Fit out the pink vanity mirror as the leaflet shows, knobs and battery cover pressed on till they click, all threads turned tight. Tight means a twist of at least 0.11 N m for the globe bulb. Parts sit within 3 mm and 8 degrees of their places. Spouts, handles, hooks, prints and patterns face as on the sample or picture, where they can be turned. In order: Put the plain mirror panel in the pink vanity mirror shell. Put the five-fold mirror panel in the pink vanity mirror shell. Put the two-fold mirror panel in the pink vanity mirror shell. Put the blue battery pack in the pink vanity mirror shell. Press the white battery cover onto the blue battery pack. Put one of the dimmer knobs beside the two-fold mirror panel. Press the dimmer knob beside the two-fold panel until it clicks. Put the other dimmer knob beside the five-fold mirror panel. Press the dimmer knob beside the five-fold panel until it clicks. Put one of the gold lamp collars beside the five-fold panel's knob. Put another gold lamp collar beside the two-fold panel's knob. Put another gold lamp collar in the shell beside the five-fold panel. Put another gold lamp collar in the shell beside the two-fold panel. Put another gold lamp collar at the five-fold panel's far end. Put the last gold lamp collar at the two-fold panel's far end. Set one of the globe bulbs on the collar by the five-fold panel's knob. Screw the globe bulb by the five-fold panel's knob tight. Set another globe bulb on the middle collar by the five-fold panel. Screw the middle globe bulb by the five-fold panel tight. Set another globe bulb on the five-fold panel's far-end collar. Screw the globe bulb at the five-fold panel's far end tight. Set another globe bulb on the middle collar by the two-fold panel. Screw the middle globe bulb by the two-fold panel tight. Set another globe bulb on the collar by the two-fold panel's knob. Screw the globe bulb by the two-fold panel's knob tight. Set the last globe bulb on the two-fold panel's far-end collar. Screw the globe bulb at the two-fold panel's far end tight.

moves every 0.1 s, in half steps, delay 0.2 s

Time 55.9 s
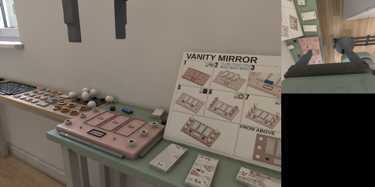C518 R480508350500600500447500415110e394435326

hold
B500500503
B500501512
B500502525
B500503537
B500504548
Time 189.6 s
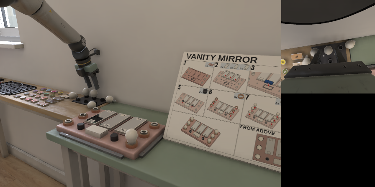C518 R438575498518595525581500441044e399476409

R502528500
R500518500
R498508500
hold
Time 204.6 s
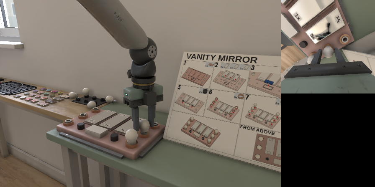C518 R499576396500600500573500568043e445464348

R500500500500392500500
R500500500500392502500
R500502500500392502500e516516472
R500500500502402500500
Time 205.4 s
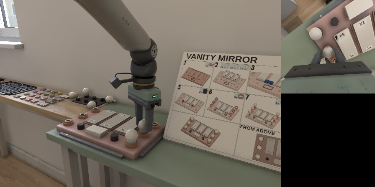C518 R500576396500600500437500577043e451470336

hold
R500502500500500500493
hold
R500500500500500500493
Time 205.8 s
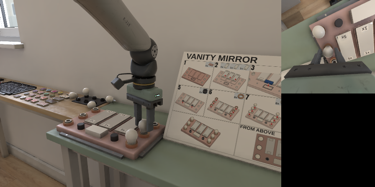C518 R500577396500600500435500576036e451470336

hold
R500500500500506500500
R500500500500536500500
R500500500500568500493
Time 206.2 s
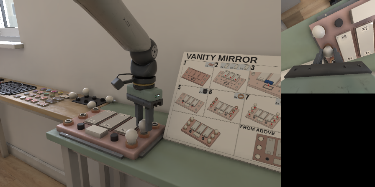C518 R500577396500600500436500577033e451470336

R500500500500590500500
R500500500500604500500
R500500500500608500500
R500500500500608500500
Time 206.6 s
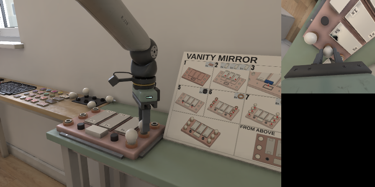C518 R500577396500600500495500600033e448467342

R500500500500608500500
R500500500500608500500
R500500500500610500500
R500500500500610500500
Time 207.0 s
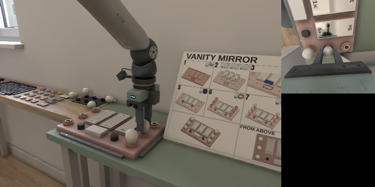C518 R500577396500600500570500571033e445464349

R500500500500608500500
R500500500498608500500
R500500500498608500500
R500500500500608500500
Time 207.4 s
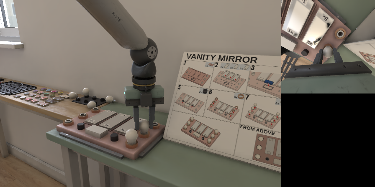C518 R500577396500600500600500496033e441462356

R500500500500608500500
R500500500500608500500
R500500500500608500500
R500500500500610500500
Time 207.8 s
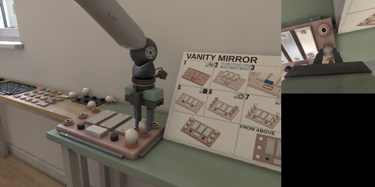C518 R500577396500600500556500417033e437462363

R500500500500608500500
R500500500500608500500
R500500500500608500500
R500500500500610500500
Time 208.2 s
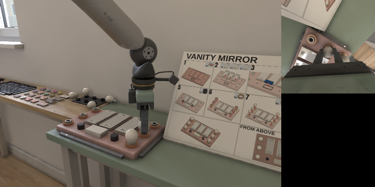C518 R500577396500600500488500401033e434462370

R500500500500608500500
R500500500500608500500e480510540
R500500500500608500500
R500500500500608500500
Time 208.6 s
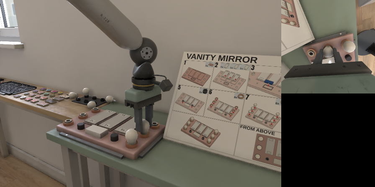C518 R500577396500600500418500442033e430464378

R500500500500608500500
R500500500498608500500
R500500500498610500500
R500500500500608500500
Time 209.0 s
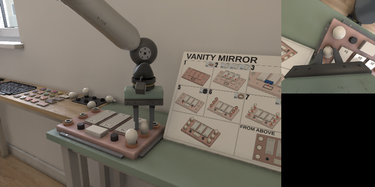C518 R500577396500600500402500521033e426467385

R500500500500598500500
R500500500500582500500
R500500500500550500500
R500500500500520500500
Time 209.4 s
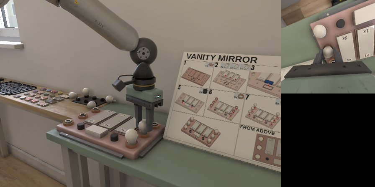C518 R500577396500600500440500580034e423470392

hold
hold
R498500500500504500511
hold
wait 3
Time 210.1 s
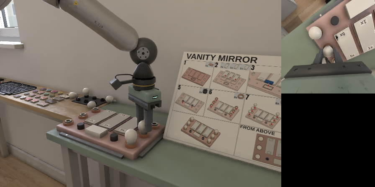C518 R500577396500600500447500585033e423470392

hold
R500488500
R500464500
R495454507500484500500
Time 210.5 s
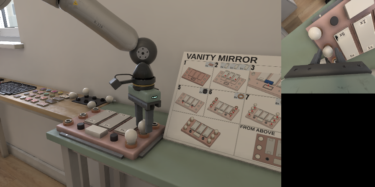C518 R500577396500600500448500585044e423470392

R487460520502456498500
R479476533505434497500
R474490539505424495500
R474498541505418493500
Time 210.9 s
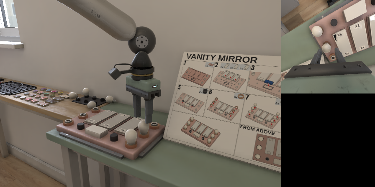C518 R498568399501600501430500572044e419464389

R474498541505416493500
R474500541503418492500
R474500541501418490500
R472500542501418490500
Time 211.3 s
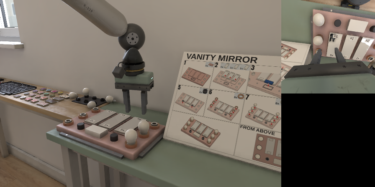C518 R492568408504600506402503517044e417459384

R472498540502418488500
R474500541502418488500e493488489
R474500541502418488500
R469502546500416486500
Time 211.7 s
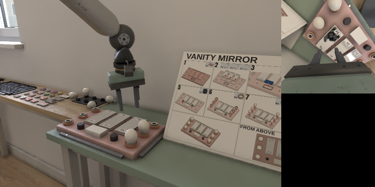C518 R486568417507599511411511456044e415455381

R466498552498418484500
R456498567498420484500
R446500579498420484500
R437500590498426484500
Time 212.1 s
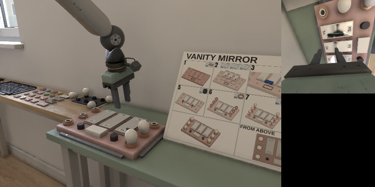C518 R479568428510598516455518412044e414454380

R433498600498438486500
R431500601498448488500
R431500599498452488500
R431498599498454488500
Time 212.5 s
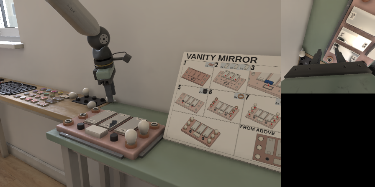C518 R465567449512597520508519402044e409455386

R431500599498454488500
R433500600498454488500
R431500599498454488500
R431500599498454486500
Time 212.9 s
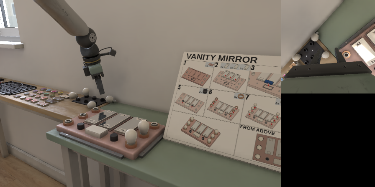C518 R450567471514597522544514411044e403460395

R431498599498456486500
R436498596498458488500
R442500585498462488500
R455508564497470490500
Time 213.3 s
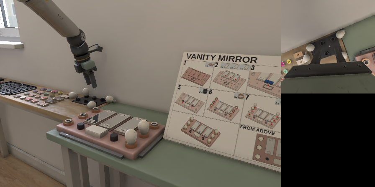C518 R435567493515596525573506431044e398469405

R470522542499482494500
R489526521500490498500
R497518506
R500508500
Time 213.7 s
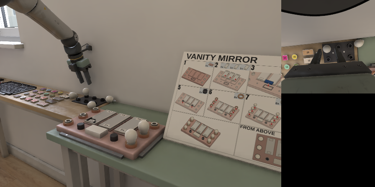C518 R426570505516595526585500447044e395477411

R500504500
R500502500
hold
hold
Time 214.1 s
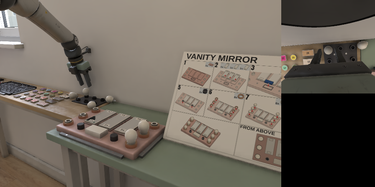C518 R426572506516595527585500448044e396477411

R500514500
R500530500
R500536500
R500532500
R498528500
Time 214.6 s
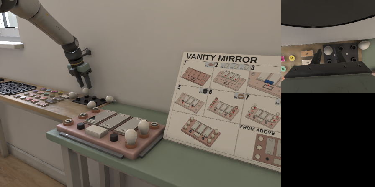C518 R426576506516595527585500448044e396480413

R500520500
R500510500
hold
hold
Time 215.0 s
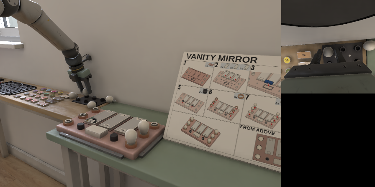C518 R426582506516595527585500448044e396482414

hold
R500500500500500500494
hold
hold
R500500500500500500494
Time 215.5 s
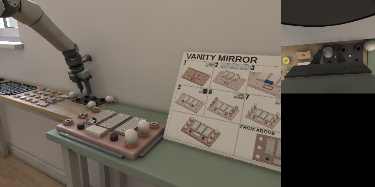C518 R426582506516595527585500448038e396482414

hold
R500500500500500500494
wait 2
R500486500
R500464500
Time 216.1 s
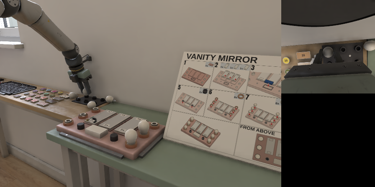C518 R426582506516595527585500448034e396482414

R512446488
R529438468
R548450444
R565476424
